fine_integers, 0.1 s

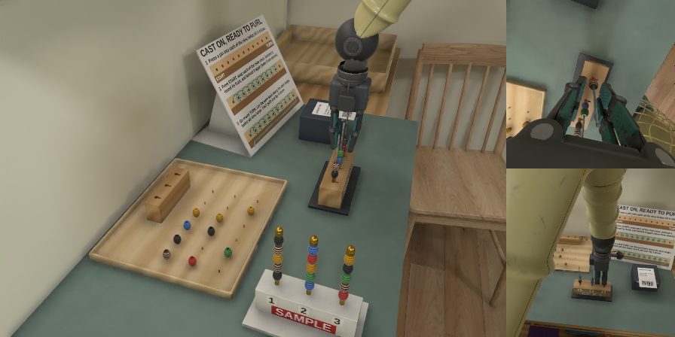R 636 -376 914, 0 0 -100, -100 -9 0, 26. Base. Camera 454 513 1443, 35 -75 -57, -91 -42 0
63642,-37591,91446,23189,-21174,7,2600,0,0,0

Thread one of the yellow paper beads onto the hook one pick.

63663,-37635,92505,23191,-21176,7,2603,0,5,-1
